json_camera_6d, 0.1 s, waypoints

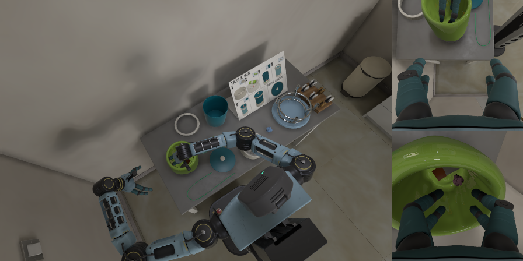R -99 157 1214, -19 24 95, -85 45 -28, 49, tips 19 -32 131, 19 32 131, -19 32 131, -19 -32 131. L -273 253 1062, 50 9 86, 52 76 -38, 112, tips 19 66 131, 19 -66 131, -19 -66 131, -19 66 131. Base. Camera 1313, -9 -39 -91
{"right": {"position": [-0.099, 0.157, 1.214], "rotation": [0.490, 0.863, -0.118, -0.851, 0.445, -0.278], "gripper": 0.049, "thumb": [0.019, -0.032, 0.131], "index": [0.019, 0.032, 0.131], "middle": [-0.019, 0.032, 0.131], "ring": [-0.019, -0.032, 0.131]}, "left": {"position": [-0.273, 0.253, 1.062], "rotation": [0.689, -0.641, -0.338, 0.522, 0.763, -0.382], "gripper": 0.112, "thumb": [0.019, 0.066, 0.131], "index": [0.019, -0.066, 0.131], "middle": [-0.019, -0.066, 0.131], "ring": [-0.019, 0.066, 0.131]}, "base": [0.000, 0.000, 0.000]}

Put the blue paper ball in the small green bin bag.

{"right": {"position": [-0.096, 0.129, 1.148], "rotation": [0.490, 0.863, -0.118, -0.851, 0.446, -0.277], "gripper": 0.058, "thumb": [0.019, -0.037, 0.131], "index": [0.019, 0.037, 0.131], "middle": [-0.019, 0.038, 0.131], "ring": [-0.019, -0.037, 0.131]}, "left": {"position": [-0.273, 0.253, 1.062], "rotation": [0.687, -0.641, -0.341, 0.522, 0.762, -0.383], "gripper": 0.112, "thumb": [0.019, 0.066, 0.131], "index": [0.019, -0.066, 0.131], "middle": [-0.019, -0.066, 0.131], "ring": [-0.019, 0.066, 0.131]}, "base": [0.000, -0.001, 0.000]}
